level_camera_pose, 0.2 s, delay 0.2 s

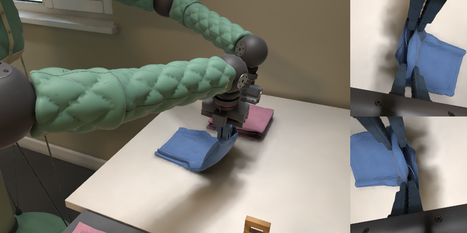R 129 480 785, 4 96 27, 88 10 -47, 4. L 165 481 861, -21 96 -19, -88 -10 47, 11. Base. Camera 622, 0 47 88, 100 0 0
R532620446504596527588510453004 L541620465479596481412490547011 B500500500

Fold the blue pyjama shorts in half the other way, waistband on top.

R520614452508596528587507452006 L530615472483597482413493548006
